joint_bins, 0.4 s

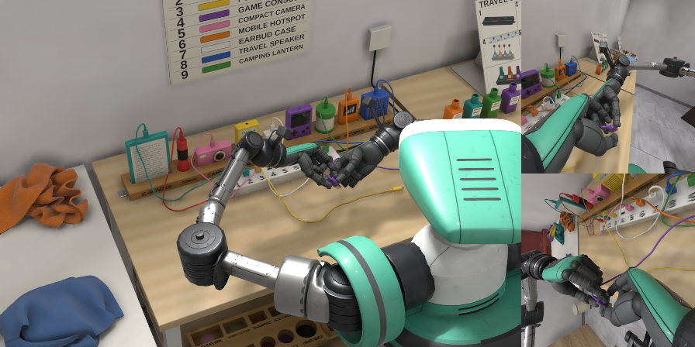R joints 84 47 -83 93 139 -55 57, 476 9 161, -58 82 0, 55 39 -74, 4, tips 14 33 124, 16 59 126, 7 45 63, -10 43 56, -22 41 51. L joints 90 45 -82 88 140 -62 -8, 476 24 171, -64 -48 -60, -59 80 -1, 11, tips 15 -28 124, 15 -66 125, 6 -43 74, -10 -40 66, -21 -39 60. Torso joints 200. Base. Camera -598 686 1324, 68 -30 -67, -40 -91 1

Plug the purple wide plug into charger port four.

128 128 128 128 128 128 128 0 129 128 128 128 128 128 128 128 128 128 128 128 128 128 128 129 127 130 130 121 128 118 8 128 123 128 129 133 128 128 128 128 128 128 128 128 128 128 128 128 128 128
